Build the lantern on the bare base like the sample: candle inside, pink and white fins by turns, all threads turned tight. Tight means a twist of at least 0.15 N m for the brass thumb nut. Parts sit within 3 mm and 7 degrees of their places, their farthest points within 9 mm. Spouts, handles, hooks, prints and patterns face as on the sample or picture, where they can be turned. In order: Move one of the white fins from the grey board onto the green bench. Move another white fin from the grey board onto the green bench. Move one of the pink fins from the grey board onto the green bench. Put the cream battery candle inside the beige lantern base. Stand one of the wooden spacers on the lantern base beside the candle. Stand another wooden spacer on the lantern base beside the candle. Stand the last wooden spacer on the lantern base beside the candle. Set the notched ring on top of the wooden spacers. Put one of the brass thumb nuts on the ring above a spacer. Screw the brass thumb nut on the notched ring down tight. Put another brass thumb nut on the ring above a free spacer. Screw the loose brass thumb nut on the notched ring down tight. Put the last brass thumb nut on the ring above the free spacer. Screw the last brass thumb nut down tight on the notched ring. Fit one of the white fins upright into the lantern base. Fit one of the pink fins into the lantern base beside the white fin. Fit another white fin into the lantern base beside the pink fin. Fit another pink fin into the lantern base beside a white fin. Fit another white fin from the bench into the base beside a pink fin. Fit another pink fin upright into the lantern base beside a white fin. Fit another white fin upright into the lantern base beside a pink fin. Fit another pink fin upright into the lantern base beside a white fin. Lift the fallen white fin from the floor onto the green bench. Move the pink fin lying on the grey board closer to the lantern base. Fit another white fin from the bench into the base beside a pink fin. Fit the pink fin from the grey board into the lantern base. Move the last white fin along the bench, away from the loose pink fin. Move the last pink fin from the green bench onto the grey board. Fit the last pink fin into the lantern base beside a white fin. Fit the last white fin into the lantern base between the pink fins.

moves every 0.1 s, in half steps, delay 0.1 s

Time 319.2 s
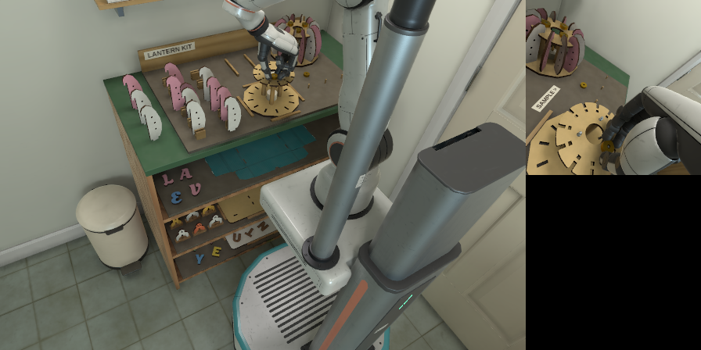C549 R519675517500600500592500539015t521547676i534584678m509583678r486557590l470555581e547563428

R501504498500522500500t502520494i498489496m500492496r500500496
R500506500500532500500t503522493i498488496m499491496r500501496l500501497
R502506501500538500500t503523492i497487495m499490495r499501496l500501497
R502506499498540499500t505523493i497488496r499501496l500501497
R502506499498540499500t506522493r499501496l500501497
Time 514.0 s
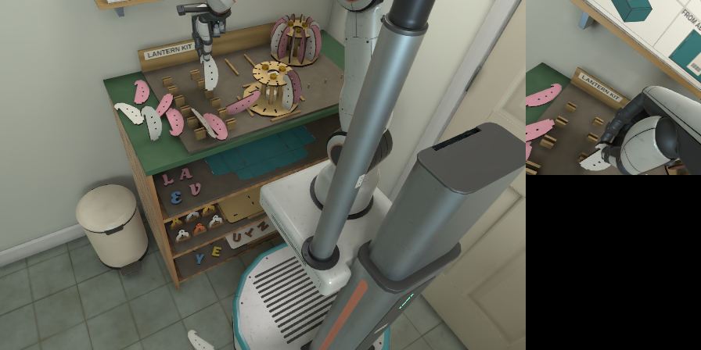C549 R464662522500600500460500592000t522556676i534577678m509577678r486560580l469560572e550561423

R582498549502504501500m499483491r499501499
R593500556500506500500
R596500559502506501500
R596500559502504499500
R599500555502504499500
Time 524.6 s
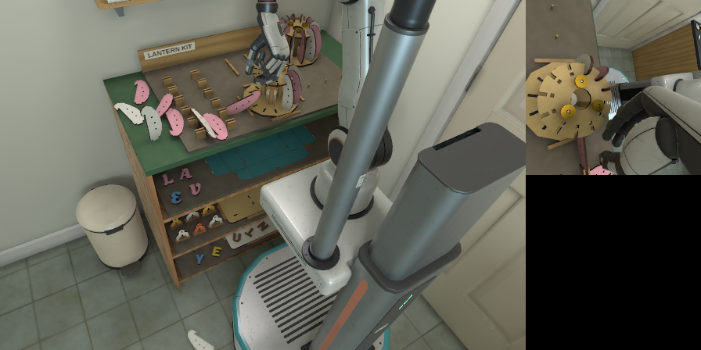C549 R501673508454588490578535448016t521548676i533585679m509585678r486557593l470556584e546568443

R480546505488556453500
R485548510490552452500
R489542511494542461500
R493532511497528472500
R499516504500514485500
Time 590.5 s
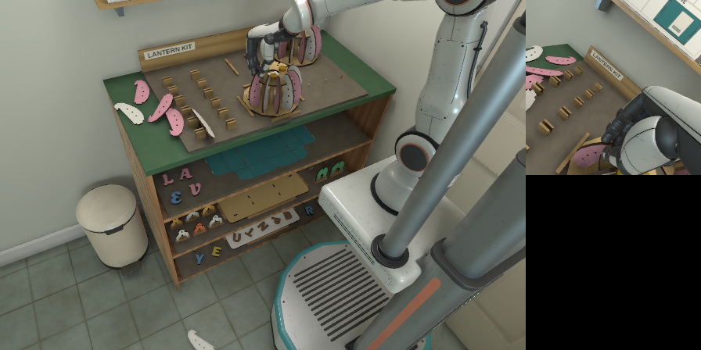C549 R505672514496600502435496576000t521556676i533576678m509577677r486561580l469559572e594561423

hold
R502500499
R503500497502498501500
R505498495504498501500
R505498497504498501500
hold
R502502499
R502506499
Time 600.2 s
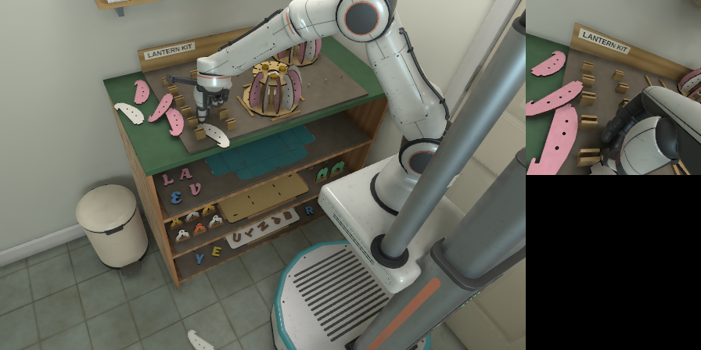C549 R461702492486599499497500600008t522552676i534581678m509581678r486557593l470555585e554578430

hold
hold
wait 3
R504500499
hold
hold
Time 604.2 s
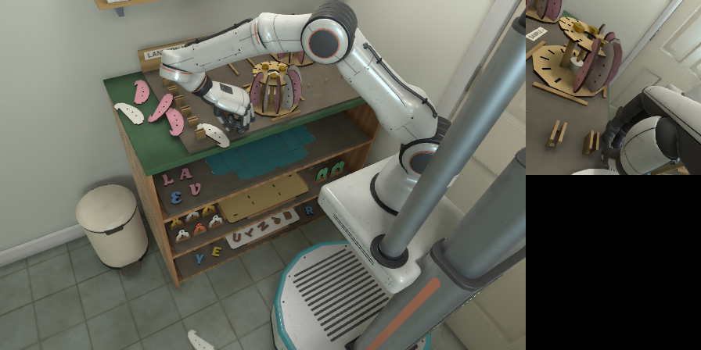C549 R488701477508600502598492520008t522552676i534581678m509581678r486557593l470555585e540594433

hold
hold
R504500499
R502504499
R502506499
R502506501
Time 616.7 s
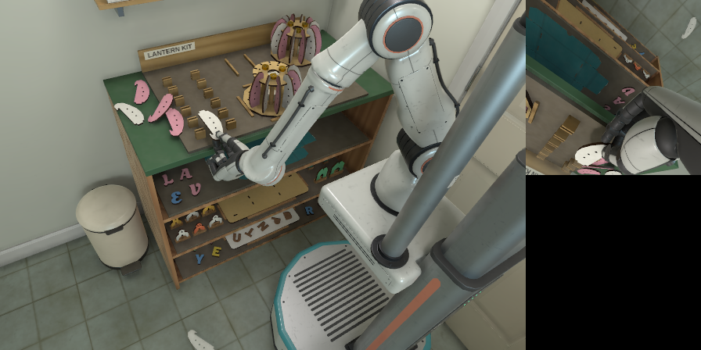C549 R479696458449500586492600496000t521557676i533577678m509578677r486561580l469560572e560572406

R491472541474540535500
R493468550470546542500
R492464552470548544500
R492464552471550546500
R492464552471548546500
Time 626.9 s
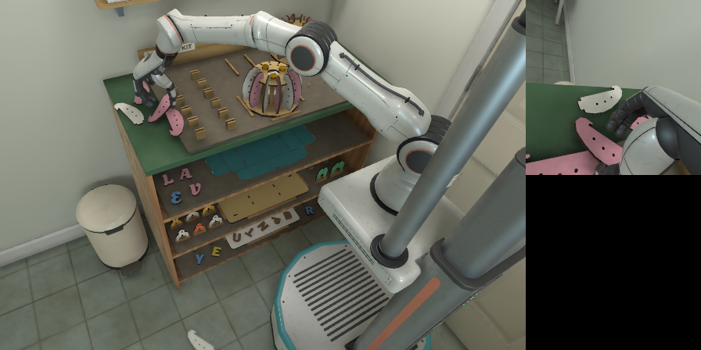C549 R425702504520598508404517524058t521527677i534606678m509606678r486557594l470555585e535612449

hold
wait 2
R504498501
R504500501
R502504501
R502506499
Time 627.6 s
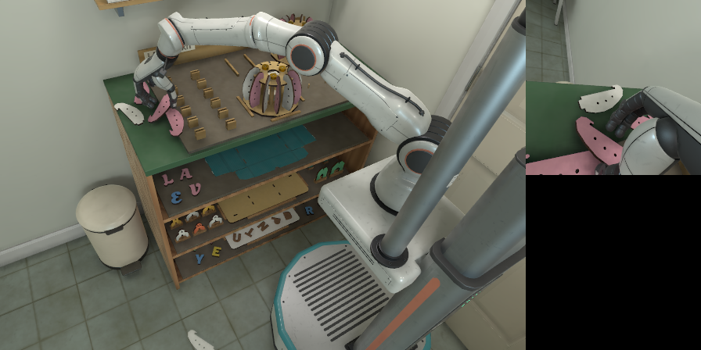C549 R425703504519598508404516524058t521527677i534606678m509606678r486557594l470555585e535612449

R502506499
R502504499
R502504499
hold
R502498499t500504500i500498500m500498500
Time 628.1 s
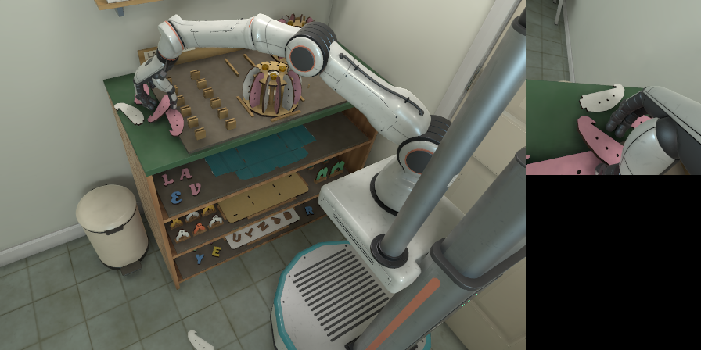C549 R424704504519598508404517524058t521526677i534606678m509606678r486557594l470555585e535613449

Rt500506500i500496500m500495500
hold
Rt501505500i500496500m500496500
Rt501505500i500496500m500496500
Ri500496500m500496500
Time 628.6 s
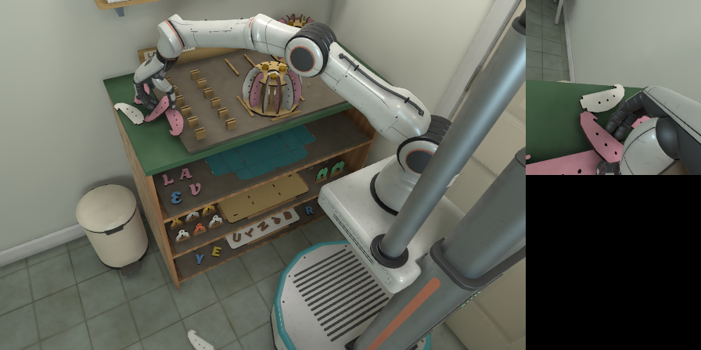C549 R424704504519598508404517524049t521531677i534601678m509601678r486557594l470555585e535613449

Rt500506499i500496500m500496500
Rt500506499i500501500m500496500
Rt500501499m500496500
Rt501502500i500499500m499500500
Rt501506499i500496500m500498499r500501498l501500498
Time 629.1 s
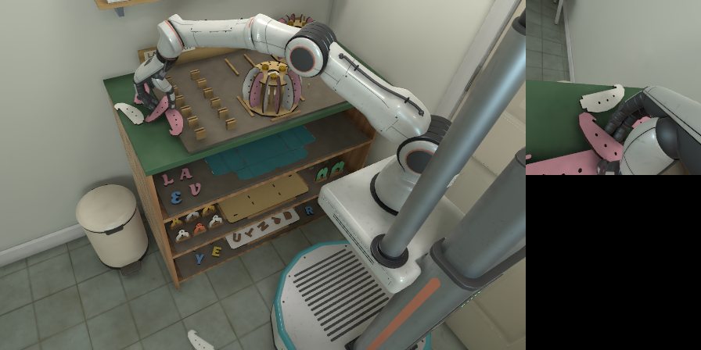C549 R424704504519598508404517524044t521532676i534600678m509596678r486557594l470555585e535613449

R504496499t501511498i500495499m500497498r500500496l501500496
R504494499t501511498i499495499r500500496l501501496
R504488501t501511498i499495499m500496499r500500496l501501496
R502484499t501508499r500500496l501501496
R502478499t501505500i500498500r500500496
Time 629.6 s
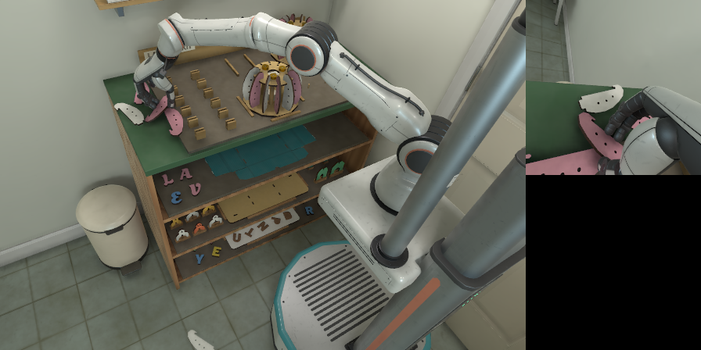C549 R424702504519598508404516524036t521538676i533595677m509597678r486557588l471557579e535612449

R502472499t500505499i500499500m499493498r500501496l500500497
R504464501t500507499i500498500m499492498r499501496l500501497
R502462501i500497500r499501496l500501497
R502472499r499501496l500501497
Rt500508498i500496499
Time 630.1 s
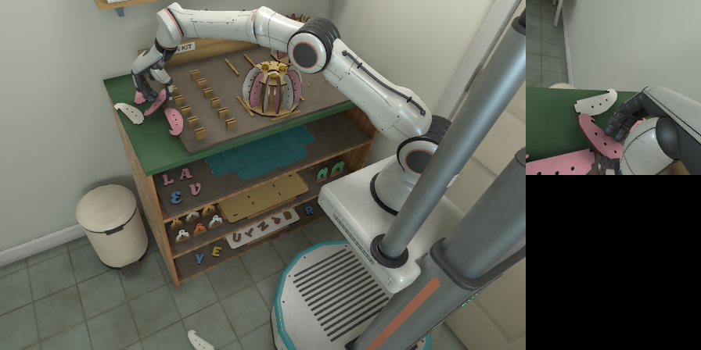C549 R424695504519598508404516524036t521538676i533594678m508596678r486558582l470558574e536609448

Rr500502498l500501498
hold
hold
R505496491498496499500m500492498r499502499
R508496477496488499500
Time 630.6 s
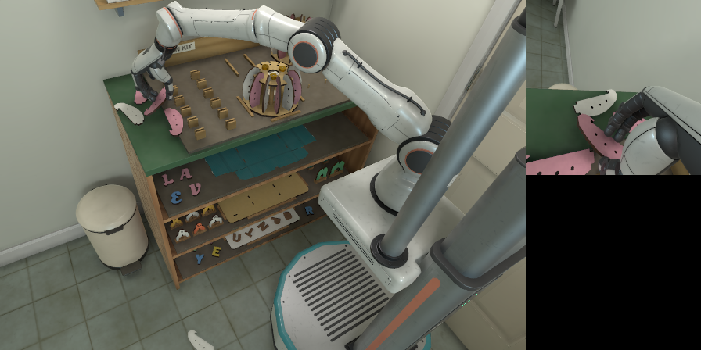C549 R425695503519598508404517522036t520538676i533593677m509595678r486560580l469559573e536609448

R516496457494478500500
R520496439491470502500
R524494428489466503500
R525494422486466505500
R526496420488466507500
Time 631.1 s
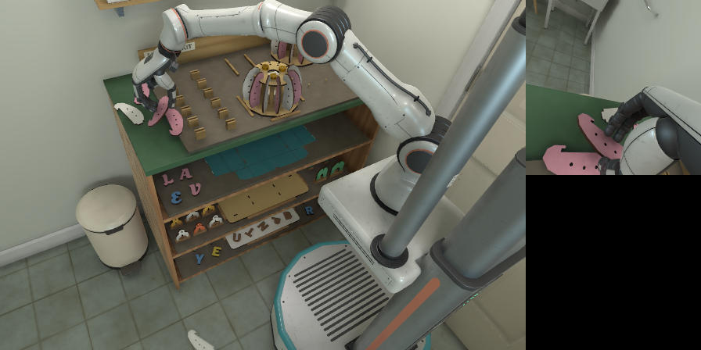C549 R429694487515599505401516495036t520537676i533593677m509595679r485561580l469559572e541599445

R526496420491464510500
R528498418493460511500
R528500418495462511500
R529508421495466511500
R531514423494472513500
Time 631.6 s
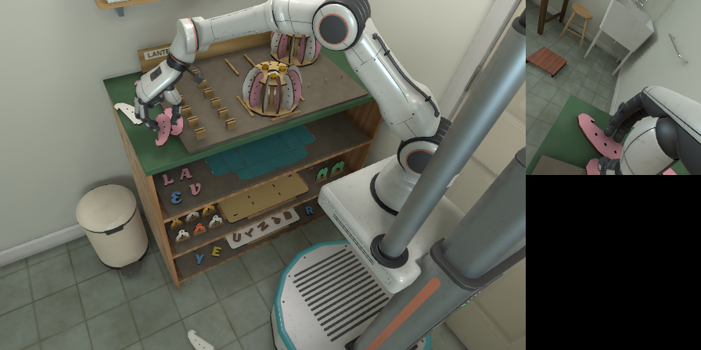C549 R435695466503600505408505461035t520537676i533593677m509595679r485561580l469559572e547588439

R527524439491482512500
R522530456488494507500
R513532476489500503500
R506526491
R503514497
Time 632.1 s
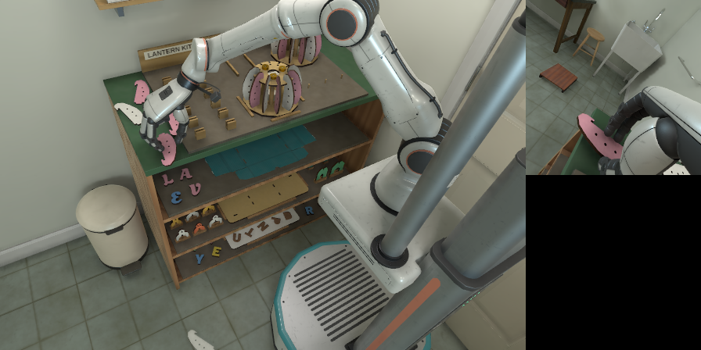C549 R439703456497600498411496454035t520537676i533593677m509595679r485561580l469559572e549587438

R502504499t502509499m500492497r500501499
hold
hold
R504498499500498500500
R506502502502496501500
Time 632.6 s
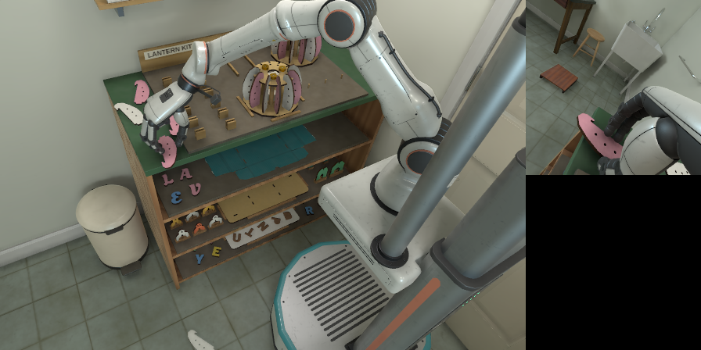C549 R439704455497600498411496454036t521537677i534593677m509595679r486561579l469559572e548587439

R508504502502496501500
R506506502
R504506501
R502506501
R502506499
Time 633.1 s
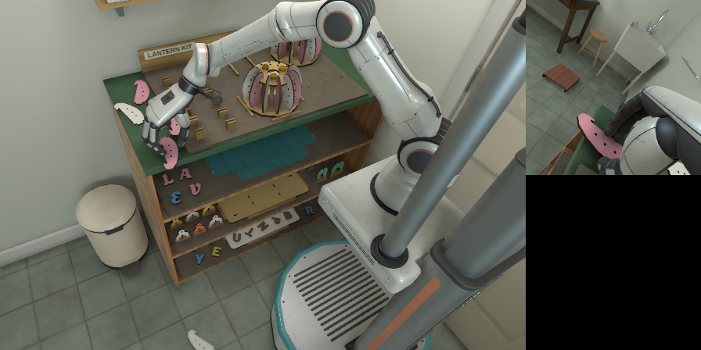C549 R440706456497600499412497452036t521537677i534593677m509595679r486561579l469559572e548588439

R502508499
R502496499
hold
hold
hold
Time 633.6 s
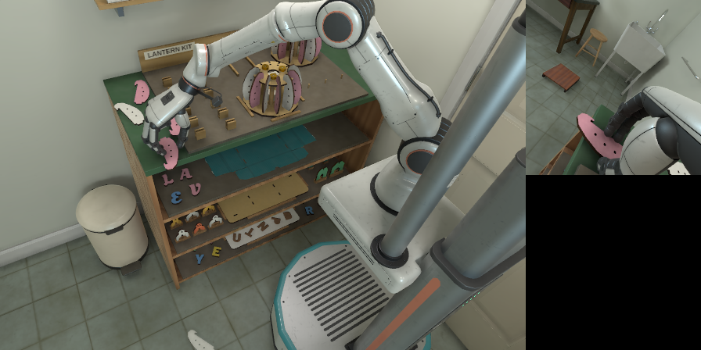C549 R440706456497600499412497452036t521537677i533593677m509595678r486561579l469559572e548588439

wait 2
Rt500508499i500499500m500494498
Rt500503499m500498499
Rt500499500i500501500m500501500
Rt500498500i500501500m500501500
Rt500498500i500502500m500502500
Rt500497500i500503500m500503500
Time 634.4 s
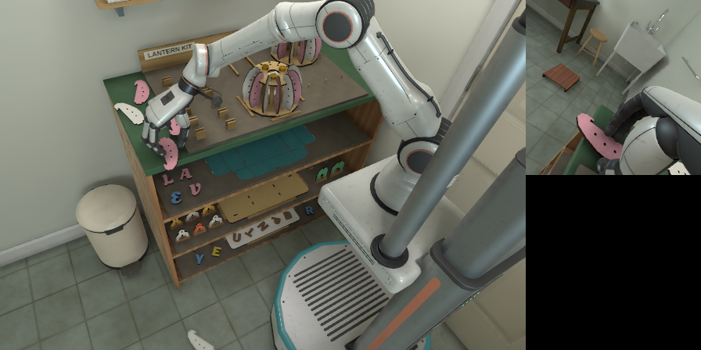C549 R440706456497600499412497452039t521535677i534594677m509596679r486561579l469559572e548588439

Rt500494500i500508500m500507500r500497504l501498504
Rt500492500i500510501m500509500r500496505l500498505
Rt500492500r500497509l501498509
Rt500492500i500505500m500504499r500499505l501499506
Rt500492500r500500504l501500504
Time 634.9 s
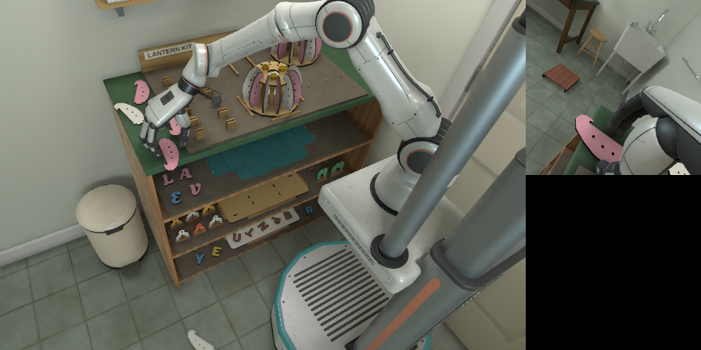C549 R439706456497600498412497452053t521531676i534605678m509606678r486557588l469556580e547588439

Rt500491501r500500503l500500502
Rt500491500r500500503l500500503
Rt500490500r500500503
Rr500500503
Rt500490501l501499501
hold
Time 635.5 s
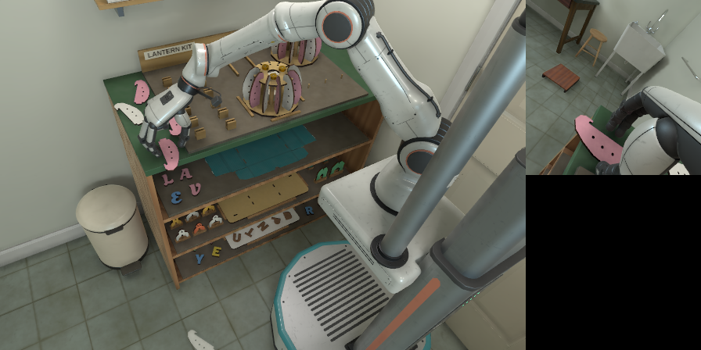C549 R439705456497600498412497452056t521529675i534606678m509606678r486557593l469556584e547588439

R506496502t500489502r500500501
R508492502
R508482502
R506476502t500490501
R504480501
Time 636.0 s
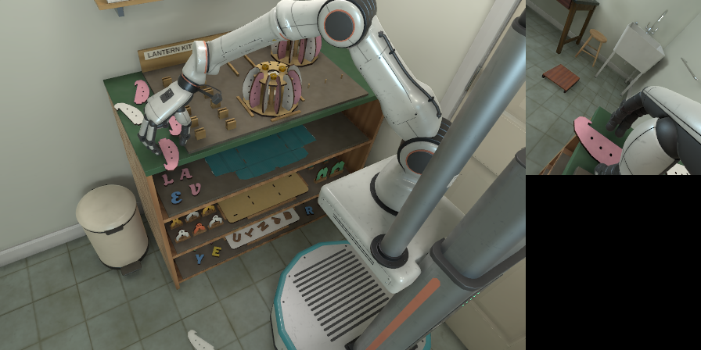C549 R440702456497600499412497452065t521520677i534606678m509606678r486557594l470555585e549586439

Rt500504499
R502498499t500508499
hold
hold
hold
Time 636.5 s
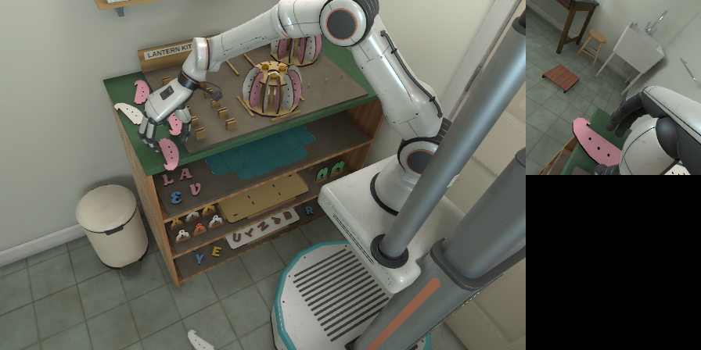C549 R440701456497600499412497452059t522526676i534606678m509606678r486557594l470555585e549586438

R502484499
R503470495502496499500t500502500i500498500m500498500
R507468475516482496500t500507500i500492500m500492500
R509480453530466489500t500511500i500489500m500489500
R511486435540456484500t500511500i500489500m500488500
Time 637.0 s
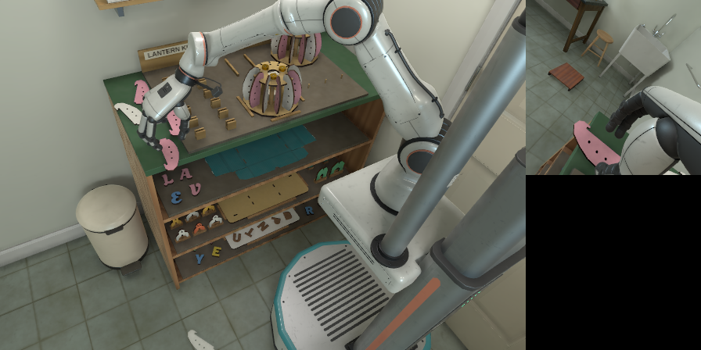C549 R441697452500600509419506441046t522532676i534599678m509600678r486557594l470555585e550583434

R512488433544452483500t500510500i500489500m500488500
R514490433546452481500t500509500i500490500m500494500
R514498431548456482500t500508500i500496500m500495500
R516508432551460480500t500503500i500497500m500497500
R518516434553462481500t500503500
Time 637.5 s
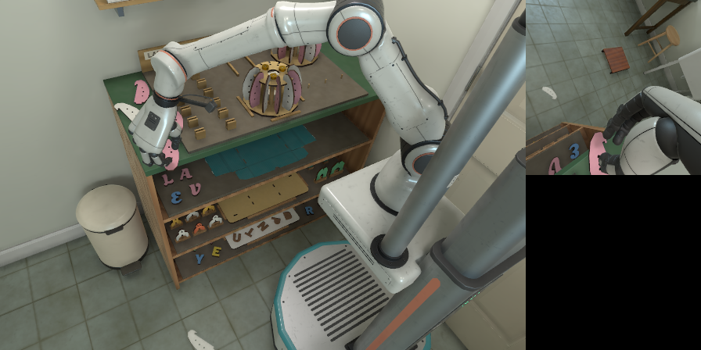C549 R444695436503586552452547426021t522545677i534588678m509588678r486557594l470555585e548581418

R516524442555464481500i500498500r500500499
R516530446558464484500t500501500i500499500r500500501
R518538455557464488500t500502500i500499500m500499500r500500499
R521542462556464490500t499501500r500500501
R519544474556462492500
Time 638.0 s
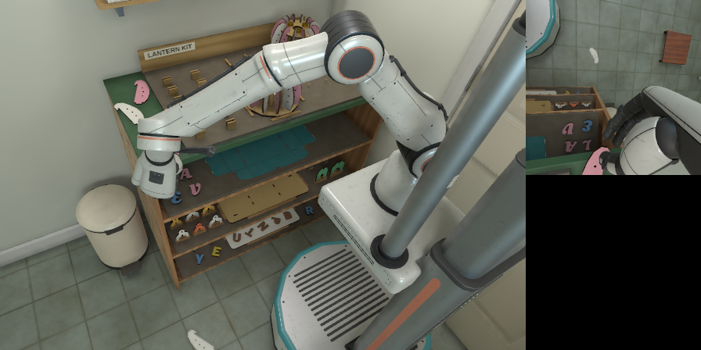C549 R448702426489549586482584450017t522547677i534586678m509586678r486557593l470555585e543586401

R517544484556458492500
R518544494556458492500i500501500m500501500
R517542505553462494500
R513534512544470497500
R509522513533480501500
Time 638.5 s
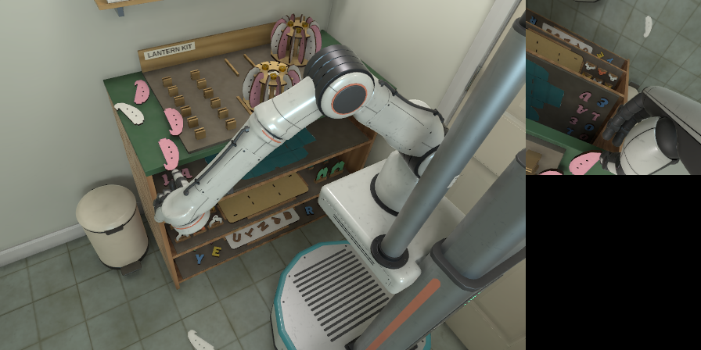C549 R449711426460507591497600491018t521547677i534586678m509587678r486557594l470555585e537595389

R506510508518490501500
hold
R504500501
hold
hold
hold
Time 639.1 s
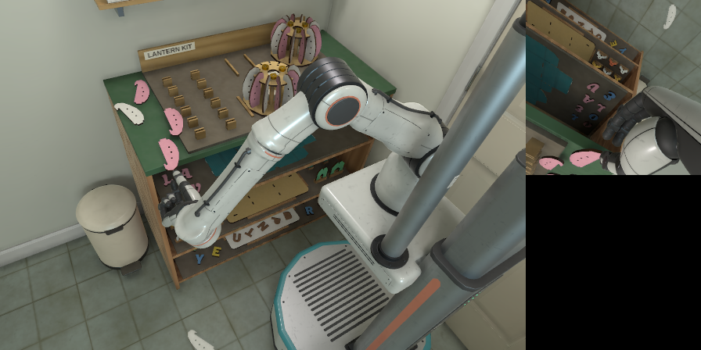C549 R450712427456499590497600499018t521547677i534586678m509587678r486557594l470555585e536598387

hold
R501500502
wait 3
R496498507
R492496514
R490496522498498499500
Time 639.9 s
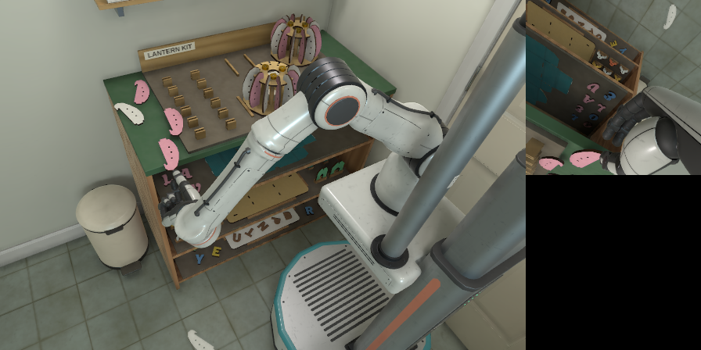C549 R449712428456499590497600499018t521547677i534586678m509587678r486557594l470555585e536598388

R489498524
R489498526
R489498524
R490498522
R493498519
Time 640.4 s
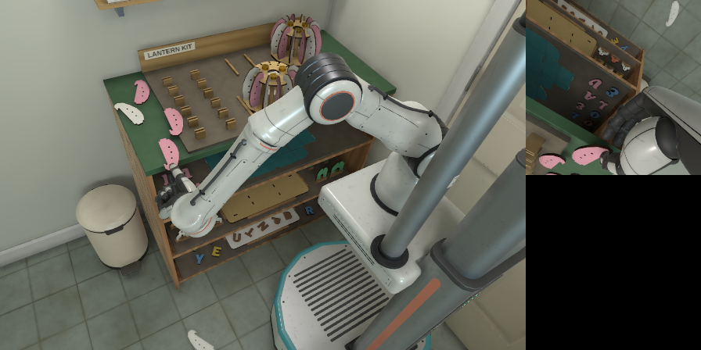C549 R446712434455500589497600499018t521547677i534586678m509587678r486557594l470555585e534598392

R497498512
hold
hold
Rt500503500i500498500m500497500
Rt500505500i500495500m500495500
hold
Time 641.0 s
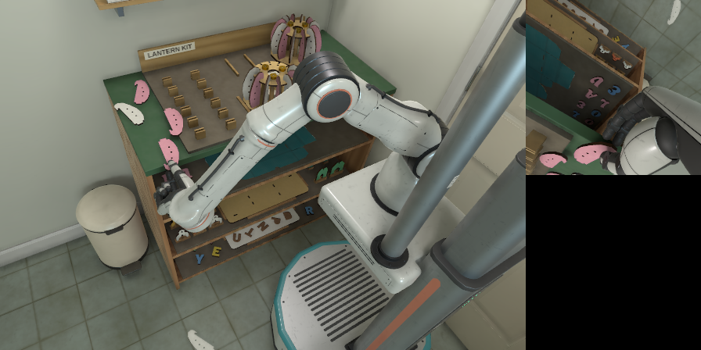C549 R445712436455500589497600499016t521548677i534586678m509585678r486557594l470555585e534598393

Rt500505500i500495500m500495500
Rt500504500i500495500m500495500
Rt500504500i500495500m500495500
Rt500499500i500495500m500495500
Rt500501500m500499500
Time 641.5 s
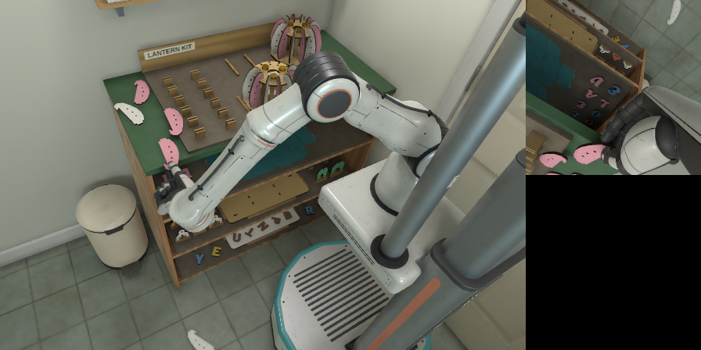C549 R445712436455500589497600499004t521553677i534578678m509578678r486557594l470555585e534598393

Rt501511496i499496498m499496497r500500498l500501499
Rt502522493i498494497m499493496r500500496l501500496
Rt503528489i497490495m499489494r500500496l501501496
Rt503525491r500500496l501501496
Ri497488495m499488494r500500496l501501496
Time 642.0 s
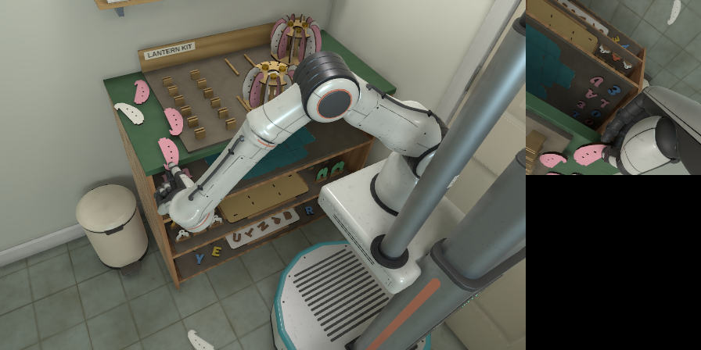C549 R445712436455500589497600499000t521556676i533577678m509578678r486557590l470556581e534598393

R502496501r500500496
R502492501r500501496l500501497
R502486501r500501496l500501497
R502478501
R502468501r500501496l500501497
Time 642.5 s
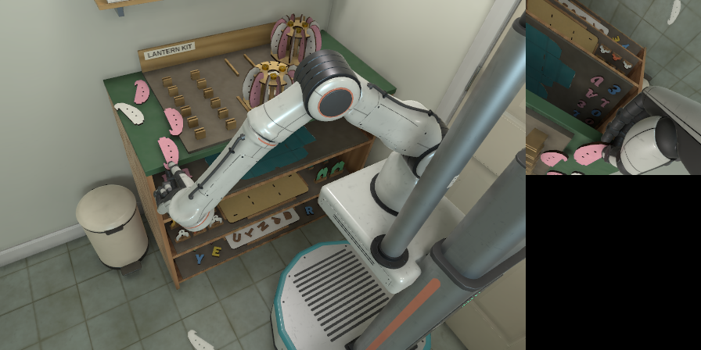C549 R445710436455500589497600499000t521556676i533577678m509577678r486558584l470558576e535597393

R502460501
R502458501
R502460501r499502498l500501498
R502474501
R502490501
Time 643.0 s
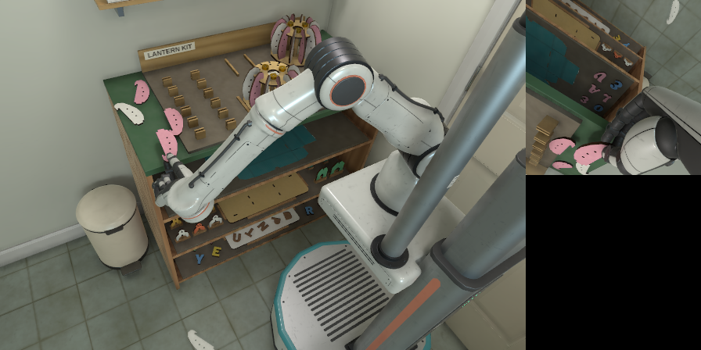C549 R445700436455500589497600498000t521556676i533577678m509577678r486559580l469559573e540591394

Rt502523491r500502499
hold
R501498502501502502500t503528489i498486495m499487494
R503494511498508508500t504534485i497483493m499484491
R504488522494514513500m499483491
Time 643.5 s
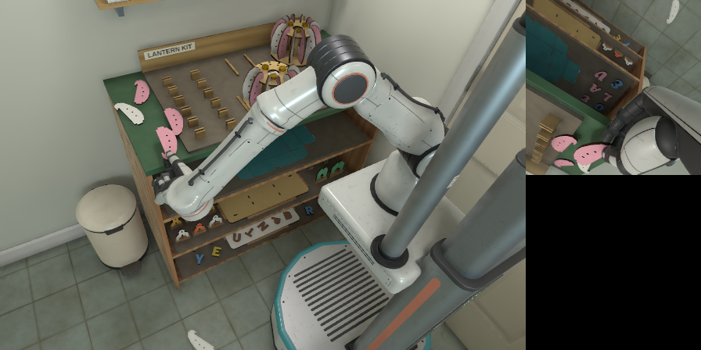C549 R445699436456499590496600499000t521556676i534577678m509578678r486561579l469559572e539591394

R507476543487526524500t504535485
R510470563482538535500
R509464575479544540500
R510462577480548544500
R514460578482548545500
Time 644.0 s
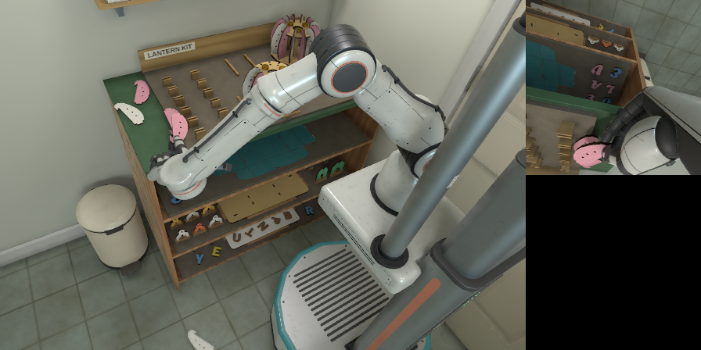C549 R448693452486505599466594490000t521556676i534577678m510577677r486561579l469559572e541588403

R514460578481550547500
R516460579483548547500
R516462579486548546500
R519460577488548546500
R521462578488548546500
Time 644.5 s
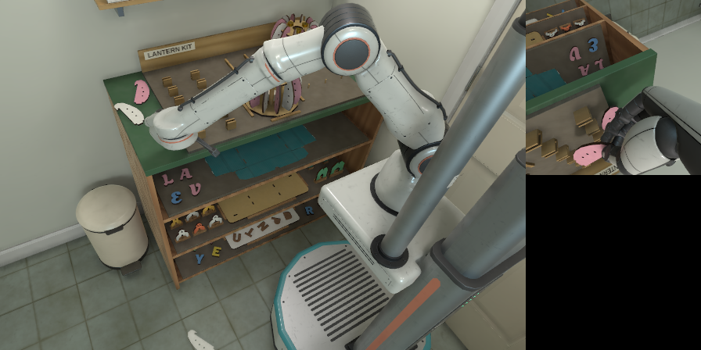C549 R454684473526525593427569502000t521556676i534577678m510577677r486561579l469559572e545584413

R523462577487548548500
R523462575490548547500
R524462573490548547500
R524462573491548547500
R527468569491548547500
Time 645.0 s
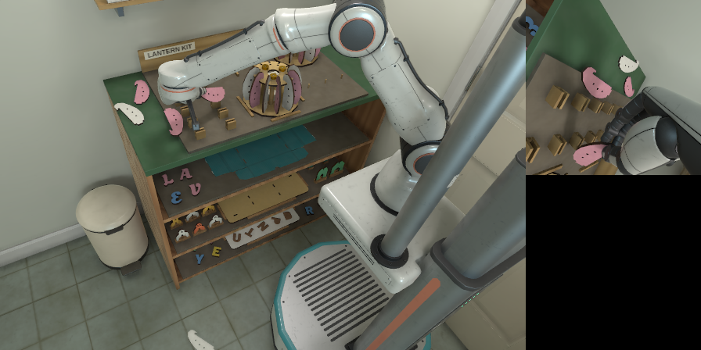C549 R461676493548553571412534534000t521556676i534577678m510577677r486561579l469559572e550580422

R530468566493548548500
R532470565493548548500
R533472561493550548500
R534476559493550548500
R536478557492552545500
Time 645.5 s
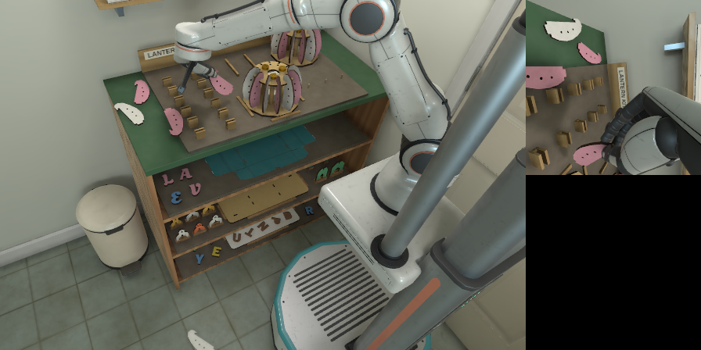C549 R468670509544579542430501571000t521556676i534577678m510577677r486561579l469559572e557576429

R543480555492552544500
R548480554493554542500
R553482551494556540500
R555484548492558537500
R562486546493558533500
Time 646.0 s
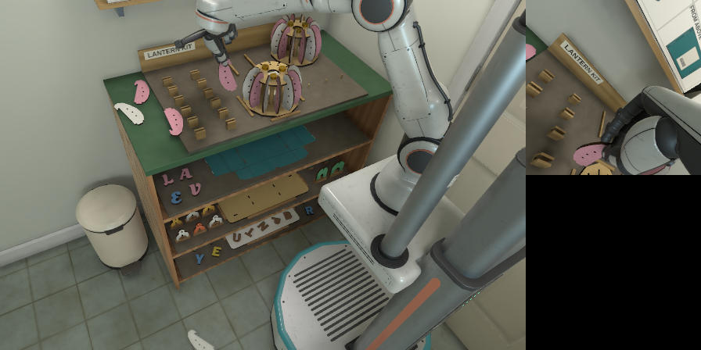C549 R478666523523596517477488597000t521556676i534577678m510577677r486561579l469559572e564574434

R569488545492558531500
R572490540491554527500
R570494531492548523500
R556498515497530512500
R537502500499512504500
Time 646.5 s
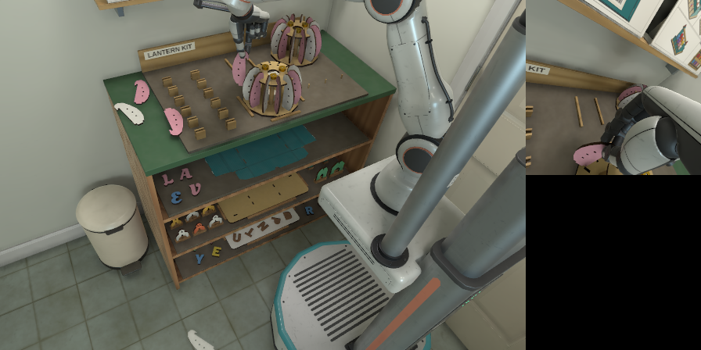C549 R495665532501600503528497596000t521556676i534577678m510577677r486561579l469559572e570571437

R518500496
hold
hold
hold
R503498497
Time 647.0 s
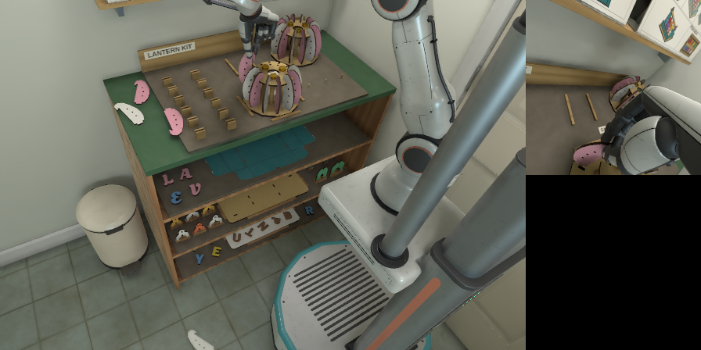C549 R498665532500600503530497595000t521556676i534577678m510577677r486561579l469559572e571571437

hold
R505498497
R509500496502502499500
R514502495
R511504497502502501500
